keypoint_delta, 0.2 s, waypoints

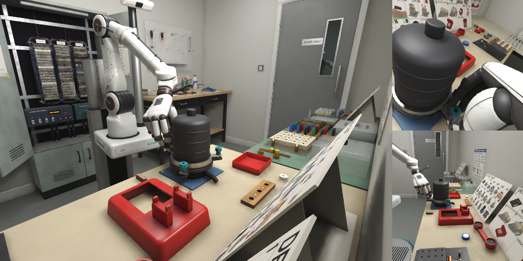R -93 272 744, 24 97 -8, -35 1 -94, 15, tips 22 50 176, 33 86 177, 9 87 177, -14 57 87, -30 57 79. Base. Camera 361, 0 29 96, 100 -1 0

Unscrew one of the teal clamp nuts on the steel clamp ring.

R499500498496499490508499516t502527490i498487496m499486495r500501496l500501497 B500500500
